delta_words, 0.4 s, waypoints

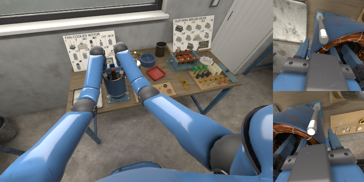R -90 610 580, -1 100 -1, 97 1 24, 58. L -208 611 553, 1 100 1, 98 -1 22, 58. Base. Head -13 53. Camera 774, 0 80 60, 100 0 0

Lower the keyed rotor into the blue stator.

R left 1 up 1 near 1 L left 1 up 2 near 1 B500500500 E501500
